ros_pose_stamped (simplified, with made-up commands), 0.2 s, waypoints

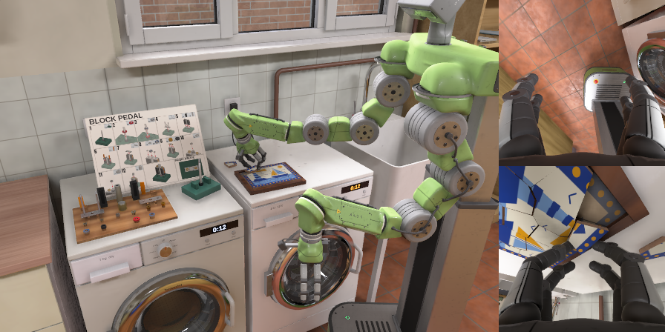R 559 -360 894, -28 -36 -89, 90 -41 -12, 26, tips 18 -19 147, 18 23 146, -18 19 146, -18 -19 146. L 380 257 811, 0 0 -100, 0 -100 0, 126, tips 18 74 147, 18 -74 147, -18 -74 147, -18 74 147. Base. Camera 496 1141 1603, 5 -90 -43, -100 -5 -1
right_pose: {position: {x: 0.5586, y: -0.3604, z: 0.8939}, orientation: {x: 0.811, y: 0.537, z: -0.223, w: 0.072}}
right_gripper: {position: 0.0263}
right_thumb: {thumb_x: 0.0184, thumb_y: -0.0190, thumb_z: 0.1467}
right_index: {index_x: 0.0184, index_y: 0.0233, index_z: 0.1463}
right_middle: {middle_x: -0.0184, middle_y: 0.0193, middle_z: 0.1461}
right_ring: {ring_x: -0.0184, ring_y: -0.0193, ring_z: 0.1461}
left_pose: {position: {x: 0.3803, y: 0.2571, z: 0.8109}, orientation: {x: -1.000, y: 0.000, z: 0.000, w: 0.001}}
left_gripper: {position: 0.1261}
left_thumb: {thumb_x: 0.0184, thumb_y: 0.0740, thumb_z: 0.1466}
left_index: {index_x: 0.0184, index_y: -0.0741, index_z: 0.1465}
left_middle: {middle_x: -0.0184, middle_y: -0.0741, middle_z: 0.1465}
left_ring: {ring_x: -0.0184, ring_y: 0.0741, ring_z: 0.1465}
base: {forward: 0.0000, left: 0.0000, turn_left: 0.000}

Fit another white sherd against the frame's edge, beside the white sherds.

right_pose: {position: {x: 0.5589, y: -0.3595, z: 0.8933}, orientation: {x: 0.811, y: 0.537, z: -0.223, w: 0.072}}
right_gripper: {position: 0.0268}
right_thumb: {thumb_x: 0.0184, thumb_y: -0.0200, thumb_z: 0.1467}
right_index: {index_x: 0.0184, index_y: 0.0243, index_z: 0.1463}
right_middle: {middle_x: -0.0184, middle_y: 0.0179, middle_z: 0.1466}
right_ring: {ring_x: -0.0184, ring_y: -0.0194, ring_z: 0.1461}
left_pose: {position: {x: 0.3803, y: 0.2569, z: 0.8109}, orientation: {x: -1.000, y: 0.000, z: 0.000, w: 0.000}}
base: {forward: -0.0002, left: -0.0002, turn_left: 0.000}
